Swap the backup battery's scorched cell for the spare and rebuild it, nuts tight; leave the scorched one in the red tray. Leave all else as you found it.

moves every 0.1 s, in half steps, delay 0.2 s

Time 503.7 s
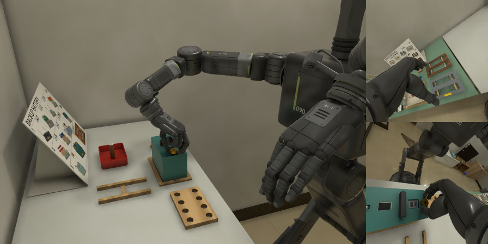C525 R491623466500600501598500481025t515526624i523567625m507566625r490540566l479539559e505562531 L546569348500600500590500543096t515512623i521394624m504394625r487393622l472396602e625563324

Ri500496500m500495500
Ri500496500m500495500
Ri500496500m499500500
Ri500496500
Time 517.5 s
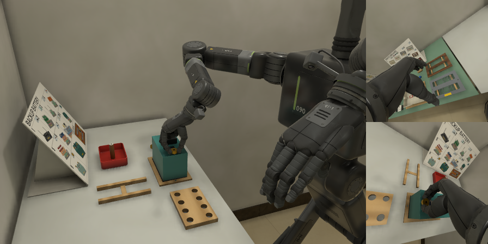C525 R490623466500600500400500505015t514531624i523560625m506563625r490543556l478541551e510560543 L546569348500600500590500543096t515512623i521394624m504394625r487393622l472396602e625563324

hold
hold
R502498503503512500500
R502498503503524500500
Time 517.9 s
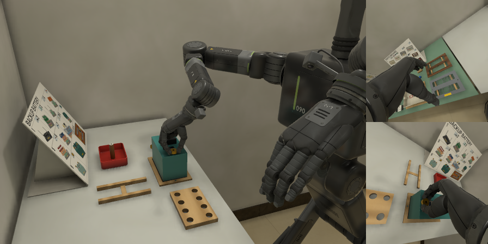C525 R490624466500600499400500502015t514531624i525559625m506563625r490543556l478541551e510560544 L546569348500600500590500543096t515512623i521394624m504394625r487393622l472396602e625563324

R502498503502532499500
R502498503502538499500
R502498503500494500500
Rt507522492i497491497m499484493
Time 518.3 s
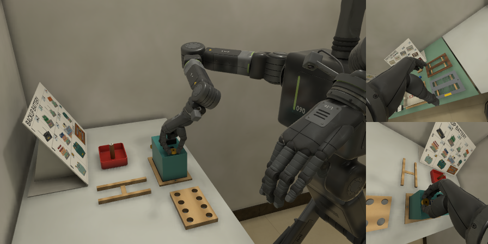C525 R490624466500600500403500522015t513531624i525559625m506563626r490543556l478541551e507561538 L546569348500600500590500543096t515512623i521394624m504394625r487393622l472396602e625563324

hold
hold
hold
R501498502500500500500
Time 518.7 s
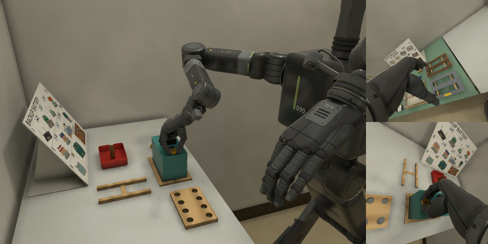C525 R490624466500600499401500513015t515531624i524560625m506563625r490543556l478541551e509561541 L546569348500600500590500543096t515512623i521394624m504394625r487393622l472396602e625563324

hold
hold
hold
hold
hold
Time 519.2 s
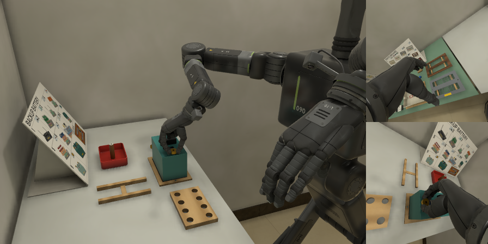C525 R490624466500600499401500512016t515531624i523559625m506563625r490543556l478541551e509561541 L546569348500600500590500543096t515512623i521394624m504394625r487393622l472396602e625563324

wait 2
Rt504521492m499485493
Rt502510497i499495498m499493497
Rt500499500i500501500m500500501
R504498502500502500500m500501500
Rt501499500i500502500m500502500
Rt501499500i500502500m500502499
Rt500497500i500503500m500503499
Rt500492500i500511500m500508499r500500503l500499503
Rt500494500m500506500r500497506
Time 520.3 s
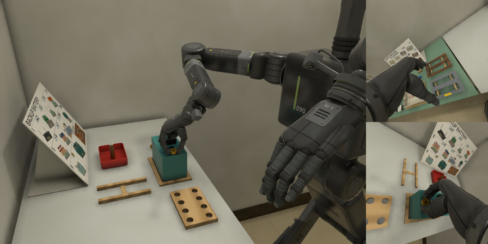C525 R490624466500600499401500513021t515529624i524563625m506566626r490543556l478541551e509561541 L546569348500600500590500543096t515512623i521394624m504394625r487393622l472396602e625563324

Ri500506500r500499504l501498504
Rr500498505l501499504
R500484500r500499505l501499504
R501466502r500498503l500500504
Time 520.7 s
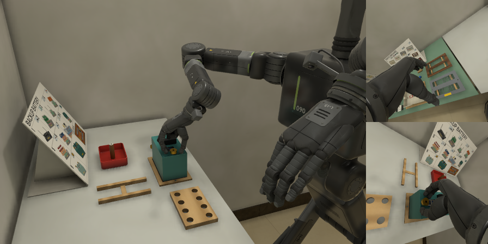C525 R490624466500600499401500513035t515522624i524572625m506572625r490541561l479540555e509561541 L546569348500600500590500543096t515512623i521394624m504394625r487393622l472396602e625563324

R496446512501488502500r500500502l500500502
R487434531501472502500l500500501
R477446555500452500500
R471470577499434498500
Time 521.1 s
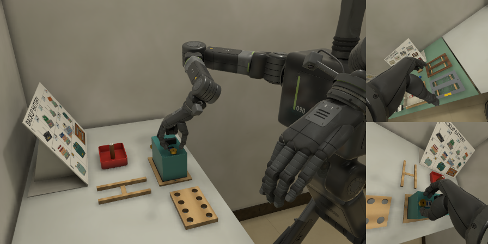C525 R490616467499600500400499508035t515522624i524572625m506572625r490540565l479539559e512558547 L546569348500600500590500543096t515512623i521394624m504394625r487393622l472396602e625563324

R467490586499424498500
R468498583500424500500
R468500576500428500500
R469498571500432500500
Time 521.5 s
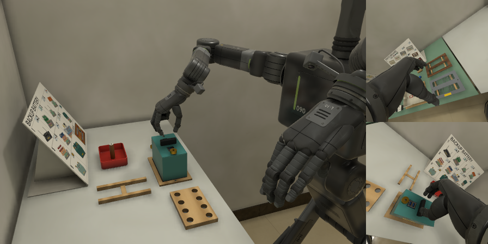C525 R484611482501600500407501463035t515522624i524572625m506572625r490540566l479539559e531561569 L546569348500600500590500543096t515512623i521394624m504394625r487393622l472396602e625563324

R468498569500434500500
R469498568501434502500
R469500571500434500500
R470502572498430501500
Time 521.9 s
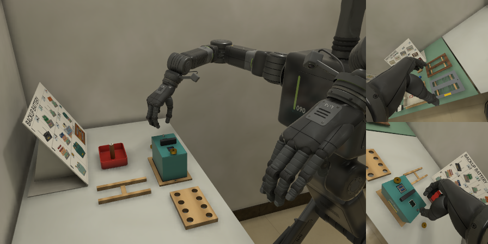C525 R477611497501600501435501424035t515522624i524572625m506572625r490540566l479539559e541563576 L546569348500600500590500543096t515512623i521394624m504394625r487393622l472396602e625563324

R468510576498426501500
R468526573500428500500
R472556561500438500500
R479584544501454502500e460502474
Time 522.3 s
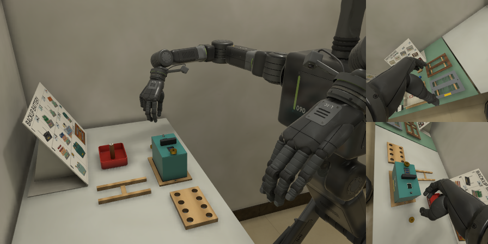C525 R470612512500600500478500402035t515522624i524572625m506572625r490540566l479539559e537563574 L546569348500600500590500543096t515512623i521394624m504394625r487393622l472396602e625563324

R492598523501476502500e469506480
R499596508
R503586500
R502568499
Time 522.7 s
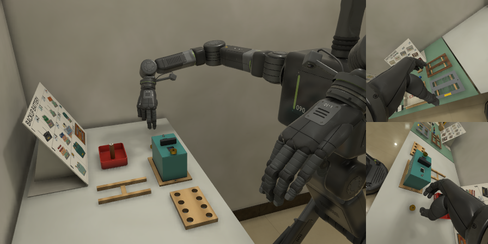C525 R467630520500600500505500400035t515522624i524572625m506572625r490540566l479539559e531565570 L546569348500600500590500543096t515512623i521394624m504394625r487393622l472396602e625563324

R502548499
R502530499
hold
R502502499
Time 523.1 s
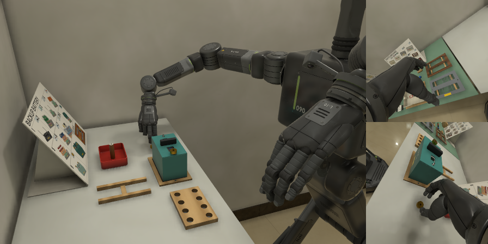C525 R467643520500600500505500400035t515522624i524572625m506572625r490540566l479539559e529567568 L546569348500600500590500543096t515512623i521394624m504394625r487393622l472396602e625563324

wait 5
R500498497
hold
R500498497500498500500
hold
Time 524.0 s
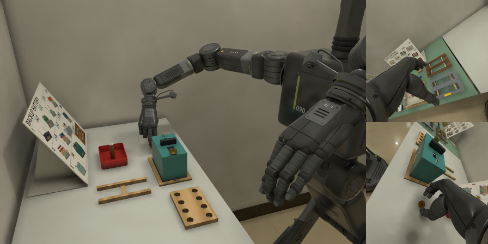C525 R467644520500600500505500400035t515522624i524572625m506572625r490540566l479539559e529567568 L546569348500600500590500543096t515512623i521394624m504394625r487393622l472396602e625563324

hold
R500510500
R498522501
R498526501
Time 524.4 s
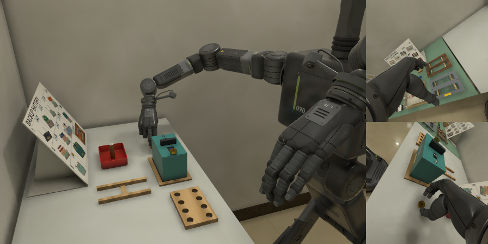C525 R466645520500600500506500400035t515522624i524572625m506572625r490540566l479539559e528568567 L546569348500600500590500543096t515512623i521394624m504394625r487393622l472396602e625563324

R500522500
R502512499
hold
hold
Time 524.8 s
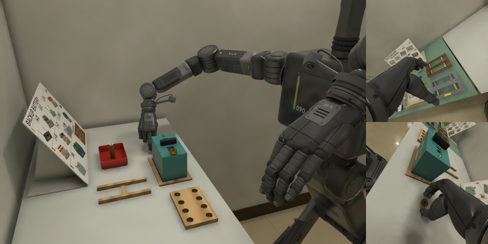C525 R466650520500600500506500400035t515522624i524572625m506572625r490540566l479539559e527569566 L546569348500600500590500543096t515512623i521394624m504394625r487393622l472396602e625563324

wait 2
Rt500504500i500495500m500495500
hold
Ri500495500m500495500
Rt500503501i500495500m500495500
Ri500495500m500495500
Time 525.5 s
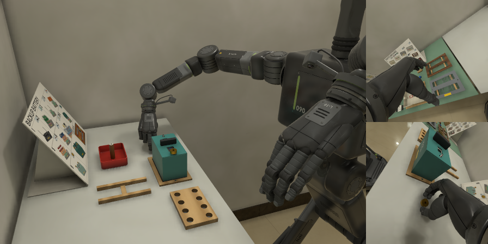C525 R466650520500600500506500400028t515525624i524568625m506568625r490540566l479539559e527569566 L546569348500600500590500543096t515512623i521394624m504394625r487393622l472396602e625563324

Rt500504500i500495500m500495500
Rt500506500i500494500m500495500
Rt500501500i500494500m500497500
Rt500505499i499498499m500498499
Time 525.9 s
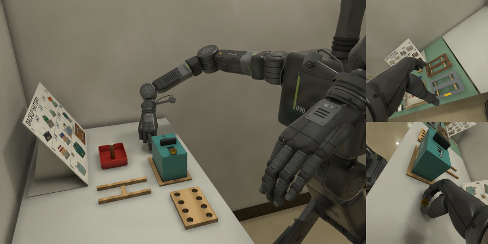C525 R466650520500600500506500400020t515528625i524562626m506563626r490540566l479539559e527569566 L546569348500600500590500543096t515512623i521394624m504394625r487393622l472396602e625563324

Rt501512497i499496498m500496498r500500498l500500498
Rt502516495i499495497m500495497r500500497l501500497
Ri499494498m500494497r500500497
R502488499t501515496i498492498m500492497r500500497l501501497
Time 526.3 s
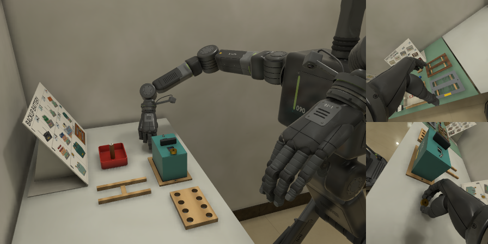C525 R466650520500600500506500400017t515529625i524561626m506562625r490540565l478539558e527569566 L546569348500600500590500543096t515512623i521394624m504394625r487393622l472396602e625563324

R502470499r500500497
R502444499i498491497r500500497l500500498
R502420499t501515496r500500497l500500498
R502404499t501516495l500500498
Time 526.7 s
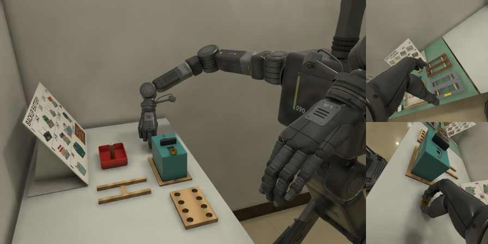C525 R466646520500600500506500400017t516530625i524561626m506561625r490540561l479540555e528568567 L546569348500600500590500543096t515512623i521394624m504394625r487393622l472396602e625563324

R502394499r500501498l500501498
R502392499500498500500r500501498l500501498e511476512
R502392496499494498500t501517495m499492497
R509408484499478498500
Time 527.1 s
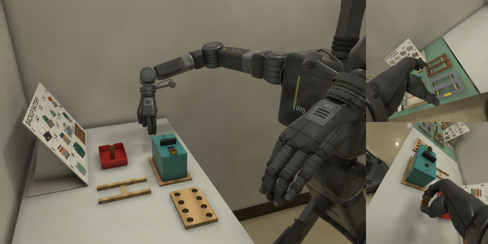C525 R466627520499600500506500400016t516530624i524561625m506561625r490540558l479540552e532564570 L546569348500600500590500543096t515512623i521394624m504394625r487393622l472396602e625563324

R519436467502452499500r499501499l500501499
R525462456502432499500
R526482450500422500500e450486452 Le499500498
R527494452500422500500t500517495r500502499e450486449
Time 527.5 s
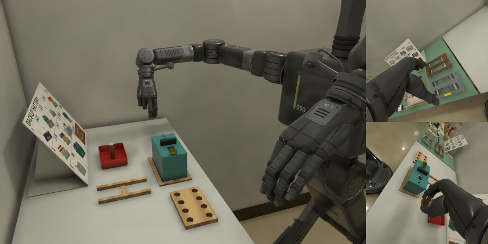C525 R469611516499600500529500404016t516530624i523561625m506561625r490541556l478541551e527561566 L546569349500600500590500543096t515512623i521394624m504394625r487393622l472396602e625562324

R528498453502422499500e453490447
R528498453500424497500e459494448
R527500454499428498500e462494449
R525500458500434500500
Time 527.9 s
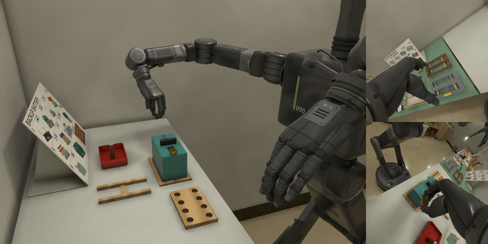C525 R474609507500600500575501434016t515530624i523561625m506561625r490543555l478542551e518559556 L546569348500600500590500543096t515512623i521394624m504394625r487393622l472396602e625563324

R522504465502444499500
R516510474502458499500
R511518485500474500500
R507516495500488500500
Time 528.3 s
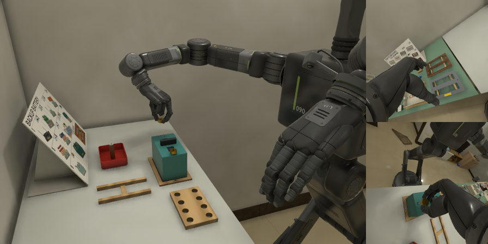C525 R478610499500600500596500472016t515530624i523561625m506561625r490543555l478542551e512558547 L546569348500600500590500543096t515512623i521394624m504394625r487393622l472396602e625563324

R504508499
hold
hold
hold
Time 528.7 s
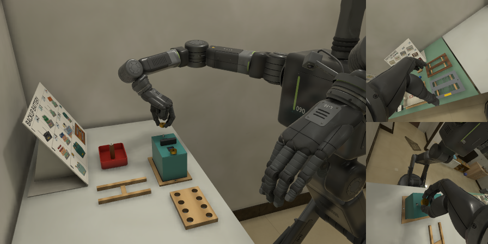C525 R479613497500600500598500481016t515530624i523561625m506561625r490543555l478542551e512559546 L546569348500600500590500543096t515512623i521394624m504394625r487393622l472396602e625563324

hold
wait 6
R502514503
R503530505
R503536505
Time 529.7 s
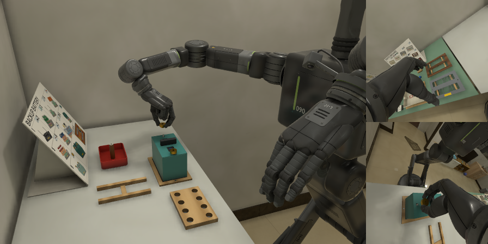C525 R479614497500600500598500480016t515530624i523561625m506561625r490543555l478542551e512560546 L546569348500600500590500543096t515512623i521394624m504394625r487393622l472396602e625563324

R502528503
R501514502
R503504500498500501500
hold
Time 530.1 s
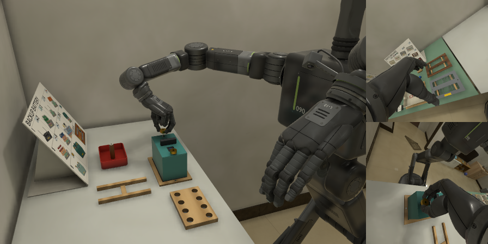C525 R479620498500600500598500480016t515530624i523561625m506561625r490543555l478542551e512562547 L546569348500600500590500543096t515512623i521394624m504394625r487393622l472396602e625563324

hold
hold
R500498500
R500502500
R502504499
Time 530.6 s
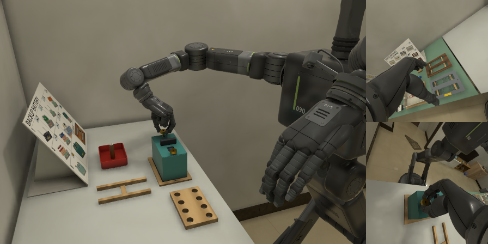C525 R479620498500600500598500480016t515530624i523561625m506561625r490543555l478542551e512562547 L546569348500600500590500543096t515512623i521394624m504394625r487393622l472396602e625563324

R502506499
R503506500
R503506500
hold
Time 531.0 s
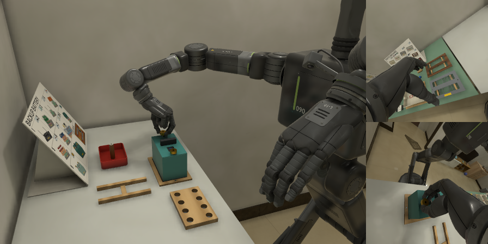C525 R479622498500600500598500480016t515530624i523561625m506561626r490543555l478542551e512563547 L546569348500600500590500543096t515512623i521394624m504394625r487393622l472396602e625563324

hold
R502500499500516500500e506492508
R503500500500536500500
R503498500500560500500
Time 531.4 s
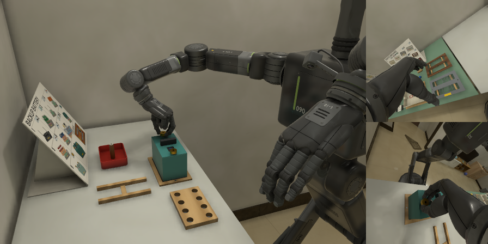C525 R479623498500600500597500477016t515530624i523561625m506561625r490543555l478542551e512562547 L546569348500600500590500543096t515512623i521394624m504394625r487393622l472396602e625562324

R503500500500580500500
R503500500500600500500t501516495m500491496
R504500502500612500500
R504500502498616501500
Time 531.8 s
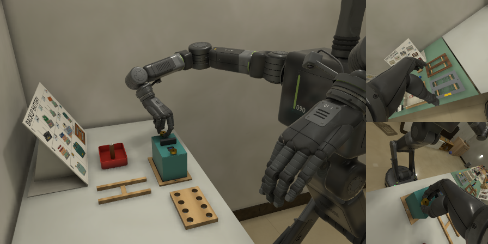C525 R479623498500600500572500431016t514530624i523561625m506561625r490543555l478542551e519563557 L546569348500600500590500543096t515512623i521394624m504394625r487393622l472396602e625562324

R504500502498614501500
R504500502500608500500
R504500502500602500500
R504500502500592500500
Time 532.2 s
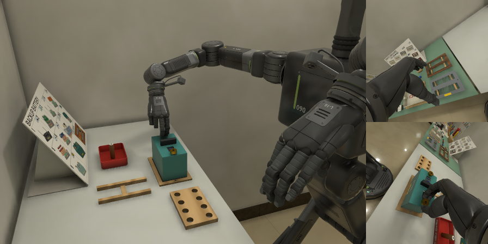C525 R480623498500600500500500400016t513530624i523560625m506562625r490543555l478542551e534564572 L546569348500600500590500543096t515512623i521394624m504394625r487393622l472396602e625562324

R504500502500584500500
R504500502501580502500
R506500501501578502500
R506500501500578500500t504515496
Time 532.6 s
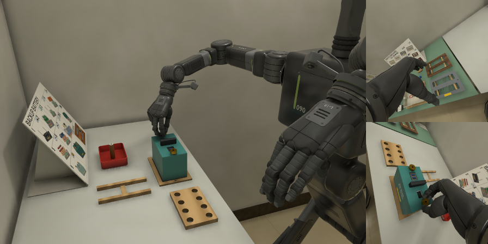C525 R480623498500600500443500418016t513531624i524561625m506562626r490543555l478542551e542564577 L546569348500600500590500543096t515512623i521394624m504394625r487393622l472396602e625562324

R504500499502578499500
R504500499502584499500
R504500499503590500500
R504500499503598500500
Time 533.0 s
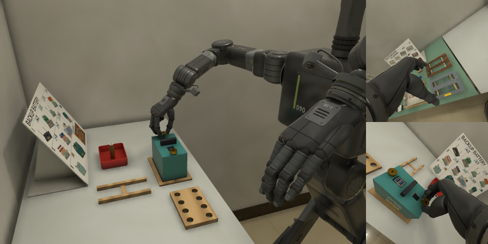C525 R480623497501600499408500462016t514531624i524561625m506562626r490543555l478542551e540564576 L546569348500600500590500543096t515512623i521394624m504394625r487393622l472396602e625562324

R503500498503606500500e418488438 Le499500498
R502500499502614499500
R502500499502618499500i498490497m500488495e408484410
R503500498502618499500
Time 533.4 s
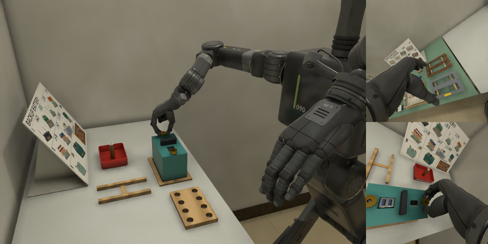C525 R479623497500600499406500534016t515531624i524562625m506562626r490543555l478542551e526563565 L546569348500600500590500543096t515512623i521394624m504394625r487393622l472396602e625562324

R504498499504618499500
R503500498503614498500e443488415
R503500498503602498500e458462427 Le500498500
R503498498502588499500e473452443
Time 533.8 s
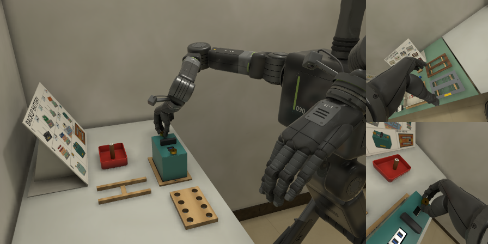C525 R479623498499600499461501592016t516531624i524562626m506562625r490543555l478542551e512562548 L546569348500600500590500543096t515512623i521394624m504394625r487393622l472396602e625563324

R503498498502568499500e483458458
R503498498500546497500e490462468
R502498499500524497500
hold
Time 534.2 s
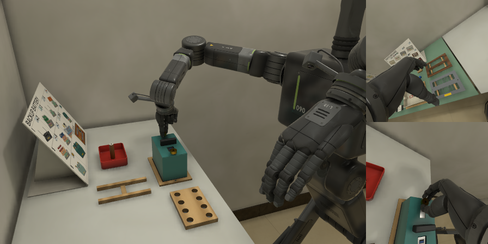C525 R479623497499600500510500600016t516531624i524562626m506561625r490543555l478542551e508553539 L546569348500600500590500543096t515512623i521394624m504394625r487393622l472396602e625563324

Rt500515496m500490496
hold
Rt500514496m500491496
R502500499500498500500t500507498i499495499m500496498
Rt501500500i500501500m499500500
R502498499500492500500t500499500m500501500
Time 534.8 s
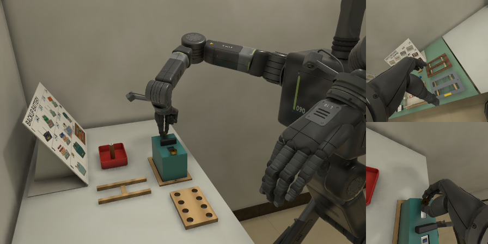C525 R479623497500600500514500599016t516530625i524562626m506562625r490543555l478542551e508552538 L546569348500600500590500543096t515512623i521394624m504394625r487393622l472396602e625563324

R502498499502484499500t500498500i500501500m500501500
R503498500502468499500t500498500i500502500m500502500
R503498500500448500500t500497500i500503500m500503500
R503496500498424501500t499494500i499507499m501508500r500499502l500499501
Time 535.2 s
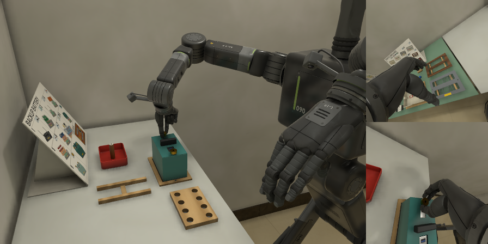C525 R479623497500600500502500600021t516528625i524564626m505564625r490543555l478542551e509552539 L546569348500600500590500543096t515512623i521394624m504394625r487393622l472396602e625563324

R502496503500404500500t499495500r500498506l501498505e528490551
R502496503500392500500i500503500m501504500r500498504l500498504
R502496503500386500500r500499506l501499506
R504498502498386501500m500499500r500499505
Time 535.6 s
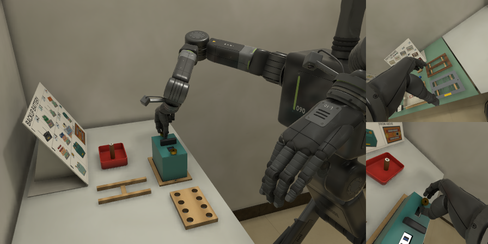C525 R479623497501600500442500582033t515523625i523571625m506571625r490541560l478540554e514551549 L546569348500600500590500543096t515512623i521394624m504394625r487393622l472396602e625563324

R504498502498386501500l501500504
R502498503500388503500r500500502l500500502
R500498503501392502500r500500501
R498498501498400501500r500500501
